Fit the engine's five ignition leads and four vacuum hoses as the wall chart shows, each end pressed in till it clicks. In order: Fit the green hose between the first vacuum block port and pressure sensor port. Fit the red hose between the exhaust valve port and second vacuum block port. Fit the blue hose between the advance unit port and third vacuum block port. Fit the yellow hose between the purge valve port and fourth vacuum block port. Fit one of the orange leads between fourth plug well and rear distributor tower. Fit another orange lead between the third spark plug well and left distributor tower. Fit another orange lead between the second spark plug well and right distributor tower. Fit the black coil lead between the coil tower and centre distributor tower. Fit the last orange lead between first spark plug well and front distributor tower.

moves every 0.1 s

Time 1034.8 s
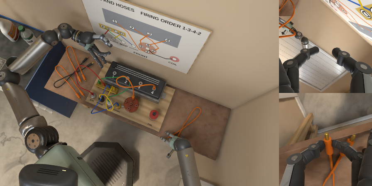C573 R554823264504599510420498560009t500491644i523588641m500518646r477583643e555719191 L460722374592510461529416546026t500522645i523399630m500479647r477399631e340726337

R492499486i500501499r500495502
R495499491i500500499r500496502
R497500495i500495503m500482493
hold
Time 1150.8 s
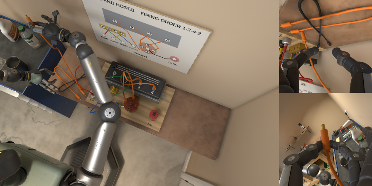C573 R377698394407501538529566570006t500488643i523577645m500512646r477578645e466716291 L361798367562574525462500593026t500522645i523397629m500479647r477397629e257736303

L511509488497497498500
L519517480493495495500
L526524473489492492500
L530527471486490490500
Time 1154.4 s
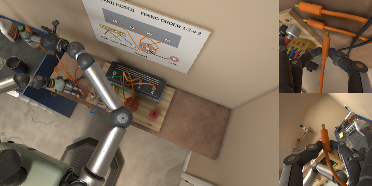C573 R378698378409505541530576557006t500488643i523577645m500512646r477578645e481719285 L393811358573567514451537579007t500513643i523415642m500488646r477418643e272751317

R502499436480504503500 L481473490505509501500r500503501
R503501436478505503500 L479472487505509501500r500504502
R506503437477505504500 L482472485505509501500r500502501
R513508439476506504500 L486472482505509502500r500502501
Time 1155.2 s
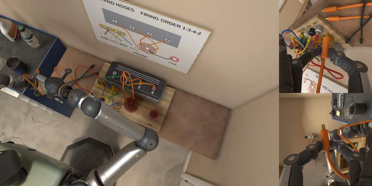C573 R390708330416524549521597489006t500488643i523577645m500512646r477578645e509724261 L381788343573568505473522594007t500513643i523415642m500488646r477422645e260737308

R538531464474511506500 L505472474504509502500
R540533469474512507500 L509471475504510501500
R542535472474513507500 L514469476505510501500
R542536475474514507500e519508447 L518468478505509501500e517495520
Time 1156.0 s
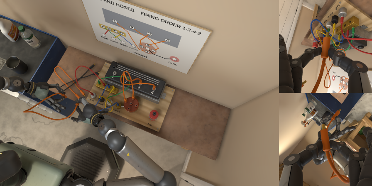C573 R427739307431546556481563425006t500488643i523577645m500512646r477578645e525732216 L393764327570572496500506600007t500513643i523414642m500488646r477422645e272733321

R546535485479517508500 L526484510504509501500
R547534487480517508500 L531486515505510501500
R549532490481518507500 L534488518505509501500
R552530495482518507500 L535491519505509502500
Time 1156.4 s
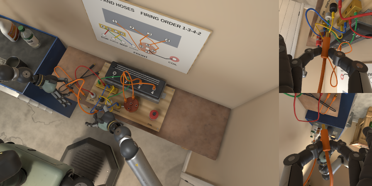C573 R448754302440555558454534418006t500488643i523577645m500512646r477578645e524730194 L406758333568573491514500599007t500513643i523414642m500488646r477422645e289731332

R554527500483518508500 L534494520506509502500
R553522507484517507500 L531498520506509501500e535487513
R554515515485517506500 L528501522505509501500e530480509
R552509523487516506500 L523503522505508501500
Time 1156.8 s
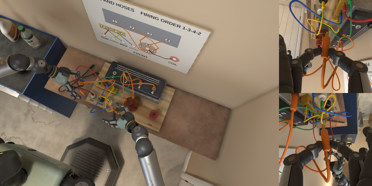C573 R472764305448563558431509428006t500488643i523577645m500512646r477578645e523730190 L420757342564576487528493596007t500513643i523414642m500488646r477422645e305725339

R552507528489516506500t500533479m500446443 L518504519504506501500
R546509528491513504500 L511504512503504500500
R539514524493511503500
R526521517495507502500 L499499500
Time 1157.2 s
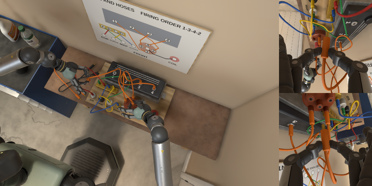C573 R493769317454567558418493443006t500488643i523577645m500512646r477578645e525734201 L426759348562577486535489593007t500513643i523414642m500488646r477422645e312723340

R511527507498503500500 Lt500464476m500553448
R501522501
R498511498
hold
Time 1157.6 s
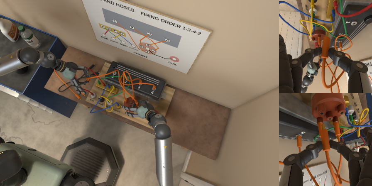C573 R496778318456568558416492446006t500488643i523577645m500512646r477578645e524736202 L426759348563577486534489593007t500513643i523414642m500488646r477422645e312723340

hold
R499498500
hold
hold
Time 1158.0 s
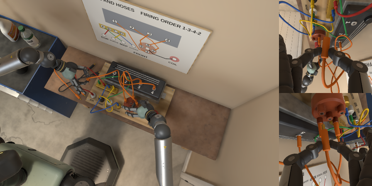C573 R496778318456568558416492446006t500488643i523577645m500512646r477578645e524736202 L426759348563577486534489593007t500513643i523414642m500488646r477422645e312723340

R497498501 L497499500
hold
hold
hold
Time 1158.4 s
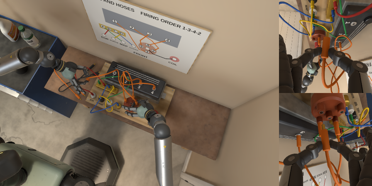C573 R496778319456568558416492446006t500488643i523577645m500512646r477578645e524736202 L426759348563577486534489593007t500513643i523414642m500488646r477422645e311723340

R499502500500495500500e500499507
R500504500500491500500
R500504500500489500500
R499504500500489500500
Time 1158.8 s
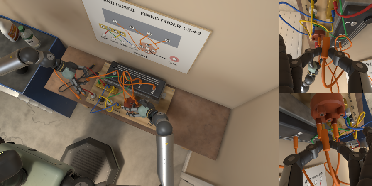C573 R496780319450568553423492437006t500488643i523577645m500512646r477578645e525736206 L426759348563577486534489593007t500513643i523414642m500488646r477422645e311723340

R498502500500493500500
hold
hold
hold
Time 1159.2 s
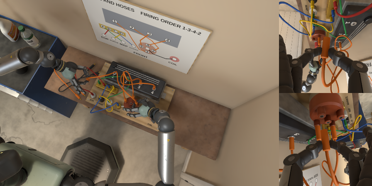C573 R496780319446568550427492432006t500488643i523577645m500512646r477578645e525737209 L426759348563577486534489593007t500513643i523414642m500488646r477422645e311723340

R499499499
hold
R499500499
R499500499
R499500499
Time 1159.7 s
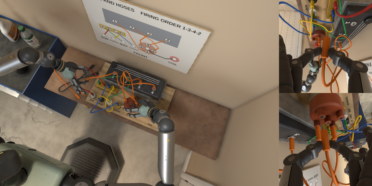C573 R496781319446568550427492432006t500488643i523577645m500512646r477578645e525737209 L426759348563577486534489593007t500513643i523414642m500488646r477422645e311723340

hold
hold
hold
R497502500501500500500
R496506501
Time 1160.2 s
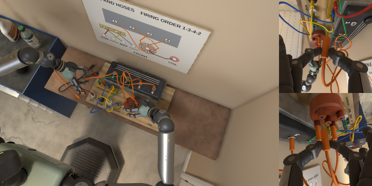C573 R496781319446568550427492432006t500488643i523577645m500512646r477578645e525737208 L426759348563577486534489593007t500513643i523414642m500488646r477422645e311723340

R497508500
R498507500
Lm500553447
Rm500446442
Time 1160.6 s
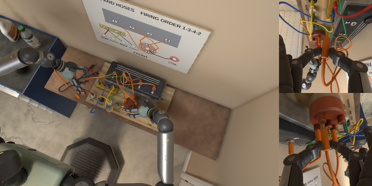C573 R495784320446568550427492432006t500488643i523577645m500512646r477578645e525738208 L426759348563577486534489593007t500513643i523413642m500488646r477422645e311723340

hold
hold
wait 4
R498499499505500502500
R499500499508500504500
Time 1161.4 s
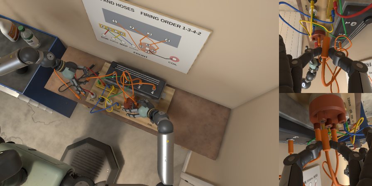C573 R495784320445565553427494432006t500488643i523577645m500512646r477578645e525738207 L426759349563577486534489593007t500513643i523413642m500488646r477422645e311723340

hold
R499499499502500502500
hold
hold
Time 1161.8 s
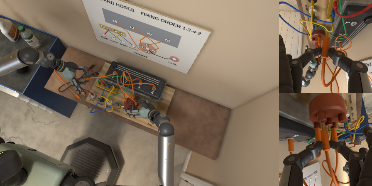C573 R495785320443561555427494432006t500488643i523577645m500512646r477578645e524739204 L426759348563577486534489593007t500513643i523413642m500488646r477422645e311723340

R499499500497500497500
R499501500493500495500
R498503501 Lt500465477m500553446
R498505500
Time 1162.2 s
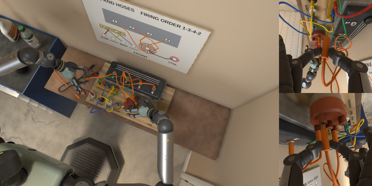C573 R495786320446567551427493432006t500488643i523577645m500512646r477578645e525739208 L426759349563577486534489593007t500513643i523413642m500488646r477422645e311723340

R499505499
R499507498
hold
R499507499
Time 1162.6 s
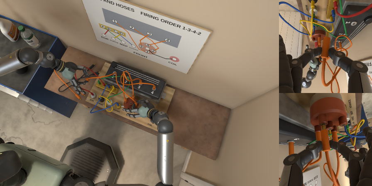C573 R495786320446566552427494432006t500488643i523577645m500512646r477578645e525739208 L426759348563577486534489593007t500513643i523413642m500488646r477422645e311723340

hold
hold
hold
R499510498
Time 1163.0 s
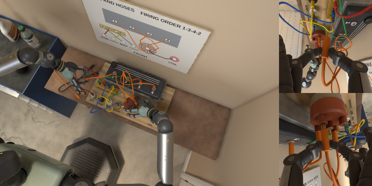C573 R495786320446566552427494432006t500488643i523577645m500512645r477578645e525739208 L426759348563577486534489593007t500513643i523413642m500488646r477422645e311723340

R499512498
R499513498t500536474m500447450
hold
hold
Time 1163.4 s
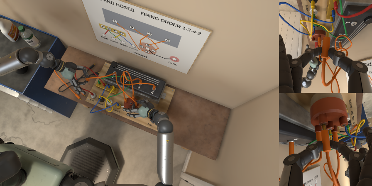C573 R495786320446566552427494432006t500489642i523577645m500513645r477578645e525739208 L425759348563577486534489593007t500513643i523413642m500488646r477422645e312723340

hold
R498504499
R498497499
R498494500499500499500
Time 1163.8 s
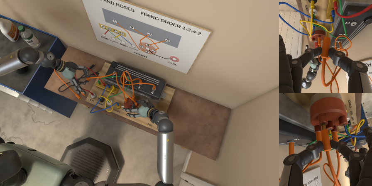C573 R495786320446567551427493432006t500489642i523577645m500513646r477578645e525739208 L426759349563577486534489593007t500513643i523413642m500488646r477422645e312723340

R498493500
R498494498
hold
hold
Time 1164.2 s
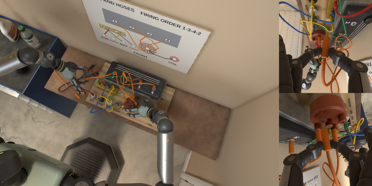C573 R495784320447567551427493432006t500489642i523577645m500513646r477578645e525738208 L426759348563577486534489593007t500513643i523413642m500488646r477422645e311723340

hold
hold
hold
R498501500499500502500
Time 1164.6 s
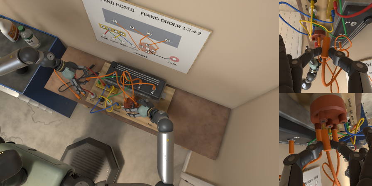C573 R495784320446567551427493432006t500489642i523577645m500513646r477578645e525738208 L426759348563577486534489593007t500513643i523413642m500488646r477422645e311723340

R498503500498500504500
R499505500
R499505500
R498506499
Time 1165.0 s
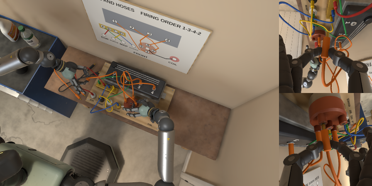C573 R495786321444566550427490432006t500489642i523577645m500513646r477578645e525739210 L426759348563577486534489593007t500513643i523413642m500488646r477422645e311723340

R498507499
R499507498
hold
R499507499
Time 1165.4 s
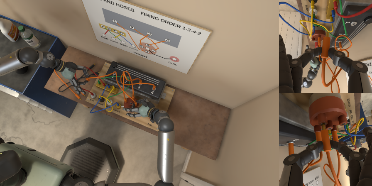C573 R495786321444566550427490432006t500489642i523577645m500513646r477578645e525739209 L426759348563577486534489593007t500513643i523413642m500488646r477422645e311723340

hold
hold
R499510498
R499512498
R499513498
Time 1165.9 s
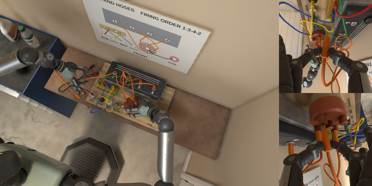C573 R495786321444566551427490432006t500490641i523577645m500513646r477578645e525740209 L426759348563577486534489593007t500513643i523413642m500488646r477422645e311723340

hold
hold
R499504499
R498497499
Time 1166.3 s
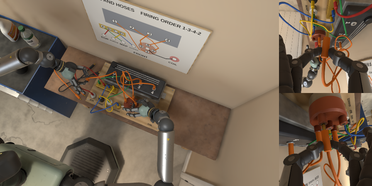C573 R495786321444566550427490432006t500490641i523577645m500513646r477578645e525740210 L426759348563577486534489593007t500513643i523413642m500488646r477422645e312723340

R498494500 Lt500465478m500553445
R498493499
hold
hold
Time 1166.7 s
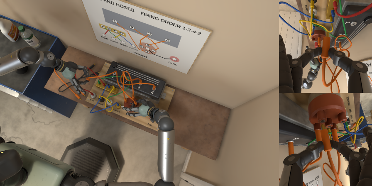C573 R495784321444566550427489433006t500490641i523577645m500513646r477578645e525739210 L426759349563577486534489593007t500513643i523413642m500488646r477422645e311723340

R499498500
hold
hold
R499499499
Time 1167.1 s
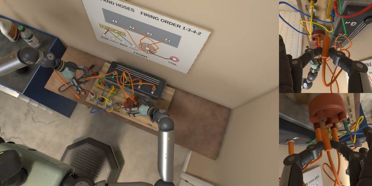C573 R495784321444566550427489433006t500490641i523577645m500513646r477578645e525739210 L426759349563577486534489593007t500513643i523413642m500488646r477422645e311723340

R501499498498500501500
R503500497497500502500
R502500498497500501500
hold
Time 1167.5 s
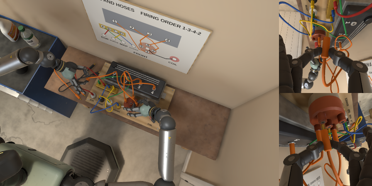C573 R496784320443567548427486433006t500490641i523577645m500513646r477578645e525739211 L426759348563577486534489593007t500513643i523413642m500488646r477422645e311723340

R498499499500500500500
hold
hold
hold
